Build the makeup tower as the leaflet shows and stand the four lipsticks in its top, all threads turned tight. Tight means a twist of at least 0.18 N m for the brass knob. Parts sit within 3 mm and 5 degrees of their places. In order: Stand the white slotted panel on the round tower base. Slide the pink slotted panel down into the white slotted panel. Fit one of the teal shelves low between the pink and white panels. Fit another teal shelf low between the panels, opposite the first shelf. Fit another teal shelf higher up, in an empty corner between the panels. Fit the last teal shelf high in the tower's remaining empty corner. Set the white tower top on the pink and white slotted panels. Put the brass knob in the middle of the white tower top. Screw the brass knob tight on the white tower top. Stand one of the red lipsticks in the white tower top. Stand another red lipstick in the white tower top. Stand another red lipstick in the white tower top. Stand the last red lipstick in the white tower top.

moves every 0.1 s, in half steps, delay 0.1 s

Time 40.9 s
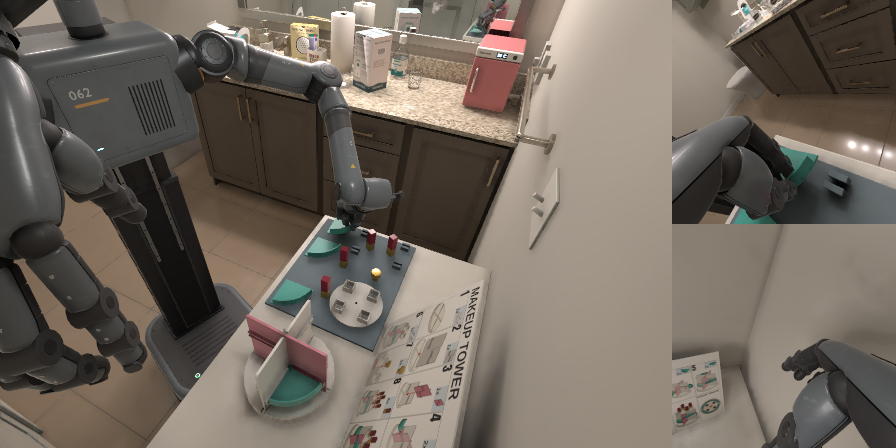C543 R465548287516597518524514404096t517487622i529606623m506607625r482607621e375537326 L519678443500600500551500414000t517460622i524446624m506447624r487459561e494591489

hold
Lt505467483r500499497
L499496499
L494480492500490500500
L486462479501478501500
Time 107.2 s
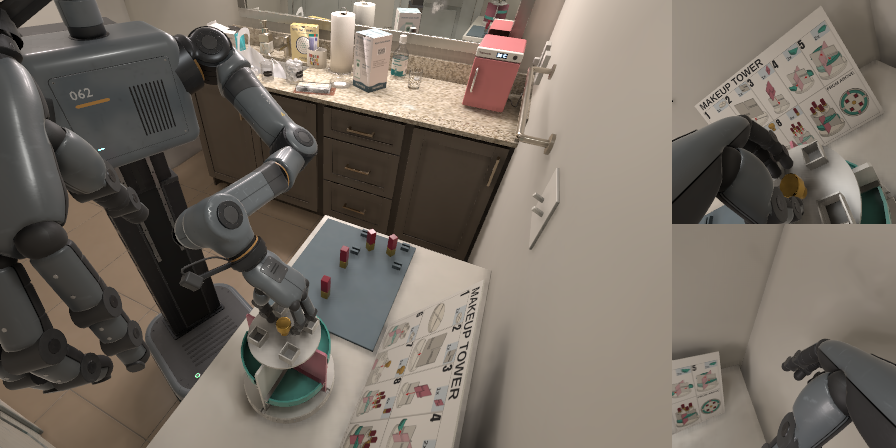C543 R465548287515597518524514404096t517487622i529606623m506607625r482607621e375537326 L482640335500600500405500530032t517478624i526429624m506429625r487460566e479608429

L500512497t500495500i500504500m500505500
L499510499t500495500m500505500
L500506500t500501500i500504500m500505500
Lt500501500i500504500m500505500
Li500504500
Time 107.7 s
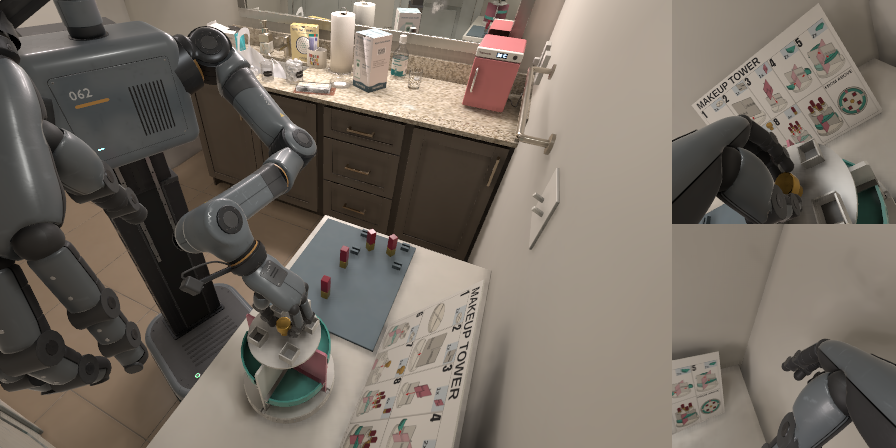C543 R465548287515597518524514404096t517487622i529606623m506607625r482607621e375537326 L482641334500600500405500530024t517475624i525434624m506435625r487460566e478608429

Lt500498500i500499500m500501500
L500500500500506500500t501487497i500503499m500505498r500500499
L499500501500544500500t502478494i499507498m500508496r500500497
L499500501500584500500t502477493i499509497m500510495
L500500503499606499500t502476492i499510497m500512495r500500497e554478574
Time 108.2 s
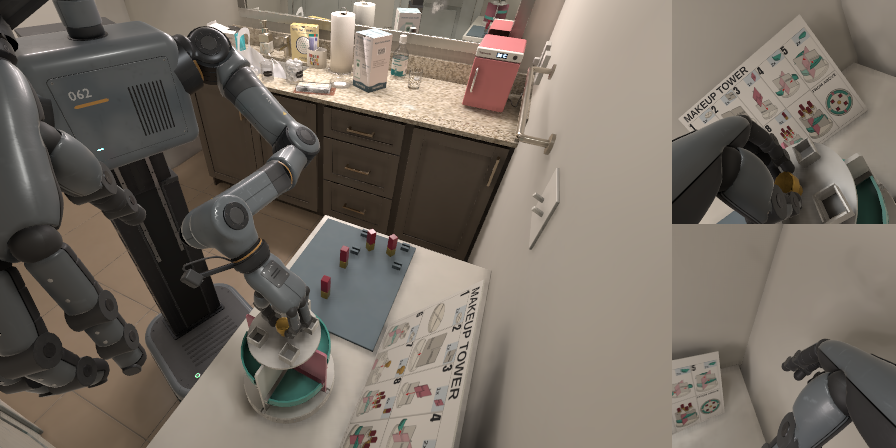C543 R465548286516597518524514404096t517487622i529606623m506607625r482607621e375537326 L482642334500600501413500550019t517472623i525437624m506437625r487460565e480608432

L500500503497612500500t502473490i499511496m500514494r500500497
L500500503499612501500t503470488i499513495m500515493r500500497
L499500501500608500500t503467486i499515495m500517492r500500497
L499500501499606499500t503467486i499515494r500500497
L501500501499604501500t503469487i499514495
